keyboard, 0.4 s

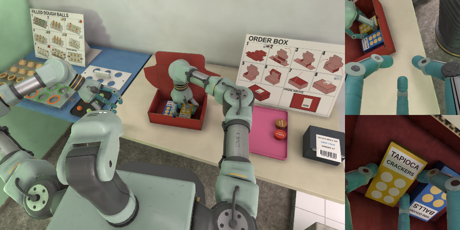R -16 767 683, 0 100 0, -97 0 25, 56, tips 0 -49 146, 25 17 145, -23 17 145. L -284 620 597, 66 75 -7, -16 5 -99, 34, tips 0 25 147, 22 -12 146, -22 -12 146. Base. Camera 1593, -6 76 65, 100 8 0

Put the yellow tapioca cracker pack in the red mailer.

R> z19 thumb 0 -15 1 index 14 8 1 middle -15 9 2
